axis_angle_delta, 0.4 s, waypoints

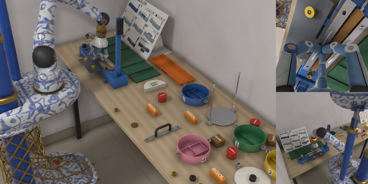R 424 180 74, -15 6 -99, 99 1 -15, 2, tips 0 -11 133, 7 5 132, -6 5 132. Base. Camera -397 -1643 1245, 42 70 -58, 86 -51 0

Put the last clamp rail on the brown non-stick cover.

position: 0.0 0.0 -1.0; rotation: 0.73 -0.68 0.12 0.1; gripper: 0.1; thumb: 0.0 0.4 -0.2; index: -0.3 -0.2 -0.2; middle: 0.2 -0.2 -0.2
base: 0.0 0.0 0.0
